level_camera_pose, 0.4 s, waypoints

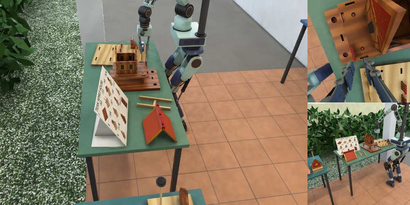R -33 956 1758, 0 100 -1, -99 0 -12, 26. Base. Camera 1903, 2 63 78, 100 -4 0
R492739690500600499401500488026 B500500500

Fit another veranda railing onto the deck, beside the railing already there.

R466747718500600500400500496026
